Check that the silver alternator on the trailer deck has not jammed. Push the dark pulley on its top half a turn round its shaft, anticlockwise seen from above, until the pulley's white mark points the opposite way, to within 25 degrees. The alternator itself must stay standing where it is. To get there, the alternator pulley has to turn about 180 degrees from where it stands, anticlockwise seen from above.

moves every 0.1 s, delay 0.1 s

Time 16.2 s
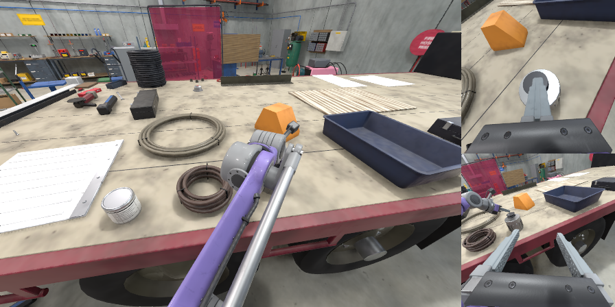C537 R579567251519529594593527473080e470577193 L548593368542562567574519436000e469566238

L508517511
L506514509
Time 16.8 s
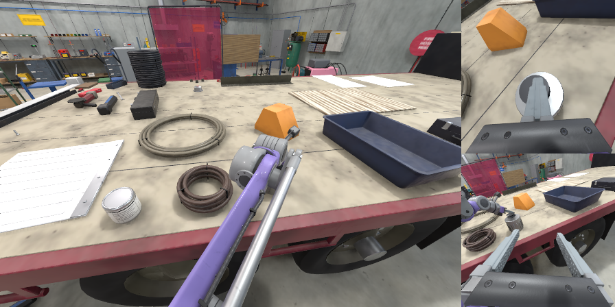C537 R579567251519529594592527473080e470577193 L551598374542561567574519436000e472564244

L497504513
L494504511
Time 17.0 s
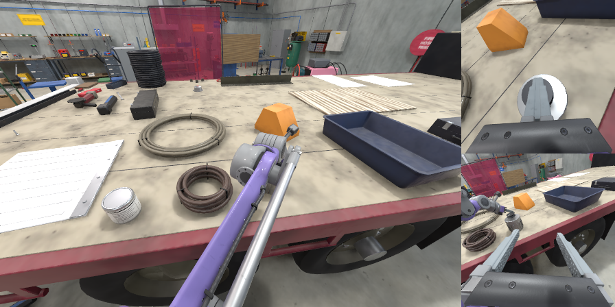C537 R579567251519529594592527473080e470577193 L551598376542561567574519436000e473564244

L491504510
L489504508
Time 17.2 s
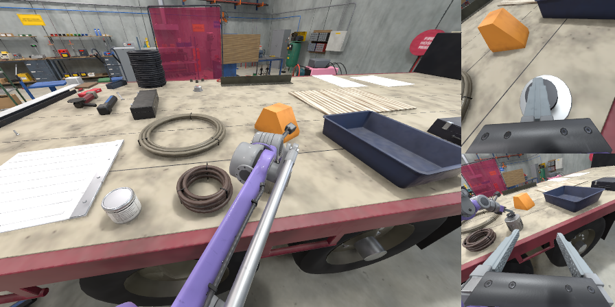C537 R579567251519529594592527473080e470577193 L550598378542561567574519436000e474564245

L488504505
L487504502
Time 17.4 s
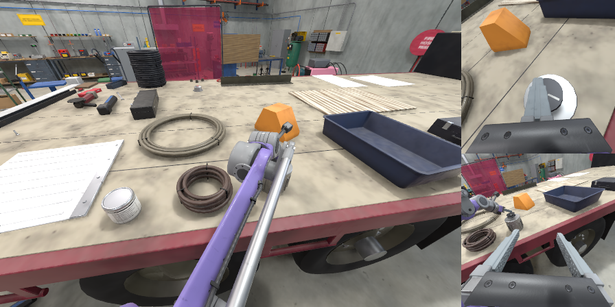C537 R579567251519529594592527473080e470577193 L547598380542561567574519436000e476564244

L487504499
L488504497
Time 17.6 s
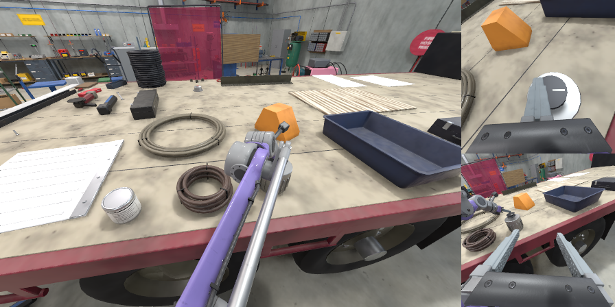C537 R579567251519529594592527473080e470577193 L545598380542561567574519436000e476564244

L490504494
L491504493
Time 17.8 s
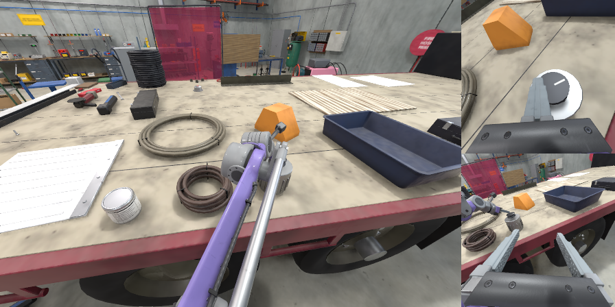C537 R579567251519529594593527473080e470577193 L543598379542561567574519436000e476564242

L495504495
L498504498
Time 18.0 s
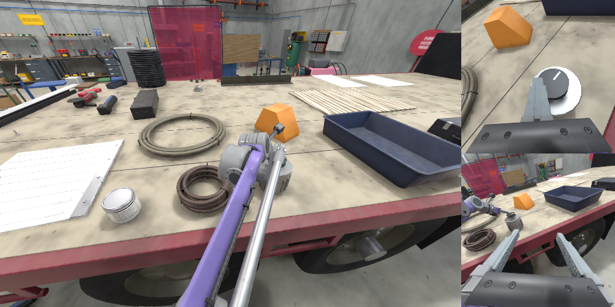C537 R579567251519529594593527473080e470577193 L541598378542561567574519436000e476565240

hold
hold
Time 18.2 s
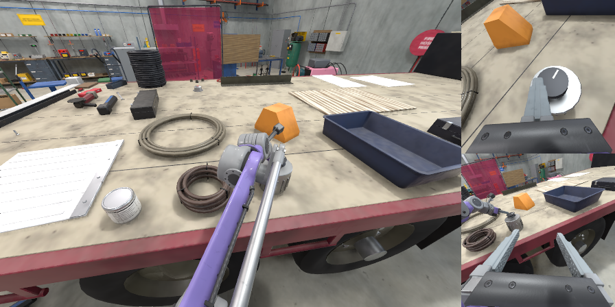C537 R579567251519529594593527473080e470577193 L541598377542561567574519436000e476565239

L499496499
L498488498499500501540
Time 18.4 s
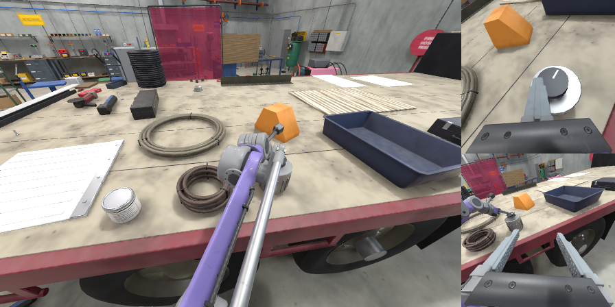C537 R579567251519529594592527473080e470577193 L541598377542561567574519436000e476565239

L495478493499500500540
L492472486500500500540
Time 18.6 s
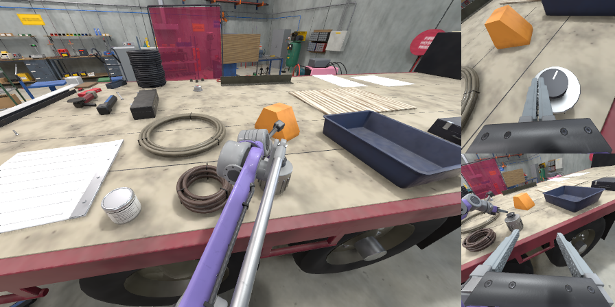C537 R579567251519529594592527473080e470577193 L540593376542562567574519436016e476565238

L488467479500500500540
L484466475500500500540
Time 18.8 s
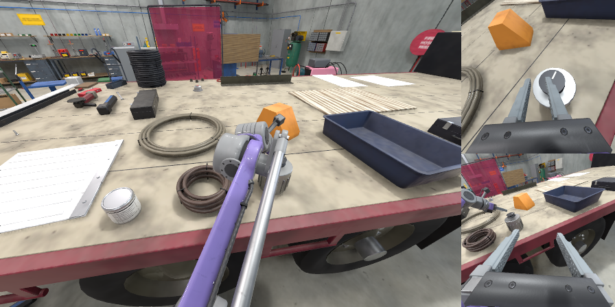C537 R579567251519529594593527473080e470577193 L538586371542562567574519436045e475567235

L485471477500500500535
L489479482
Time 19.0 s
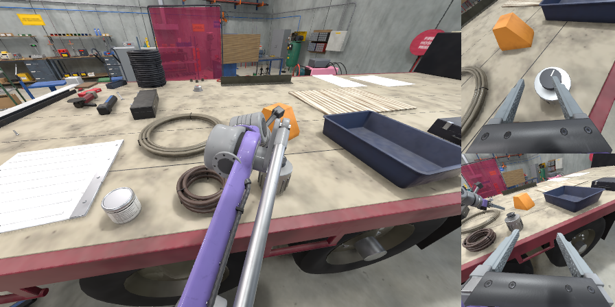C537 R579567251519529594593527473080e470577193 L535581367542562567574519436066e475567233

L494489490
hold
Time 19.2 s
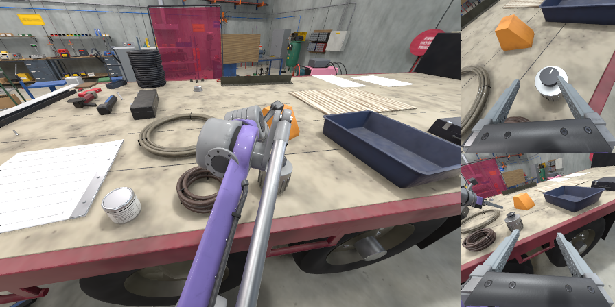C537 R579567251519529594593527473080e470577193 L533577364542562567574519436080e476569230

hold
hold
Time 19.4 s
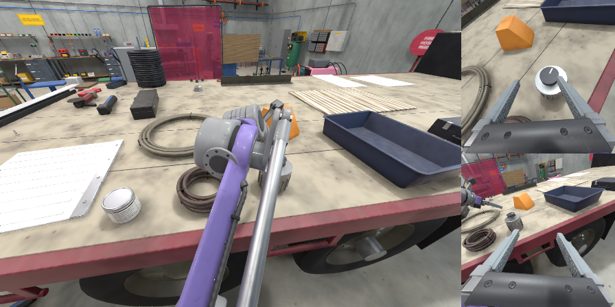C537 R579567251519529594593527473080e470577193 L533577364542562567574519436080e476569230

L500500500
hold
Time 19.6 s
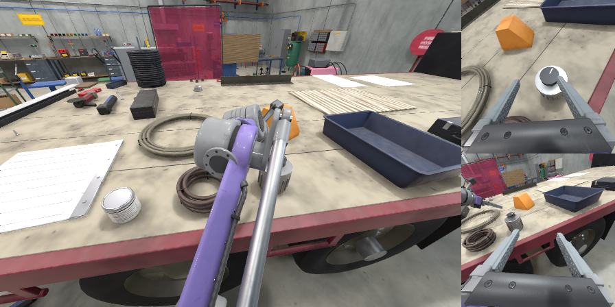C537 R579567251519529594593527473080e470577193 L533577364542562567574519436080e476569230

hold
hold
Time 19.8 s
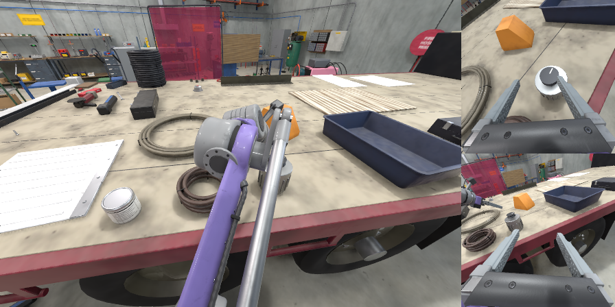C537 R579567251519529594593527473080e470577193 L533577364542562567574519436080e476569230

hold
hold
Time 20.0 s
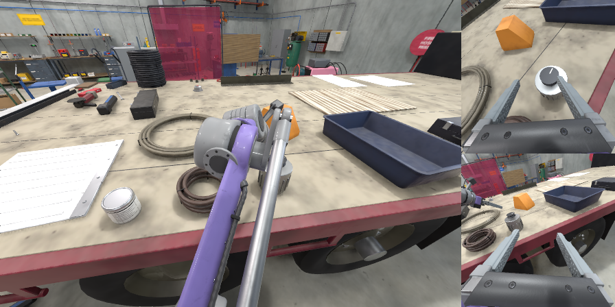C537 R579567251519529594593527473080e470577193 L533577364542562567574519436080e476569230

done
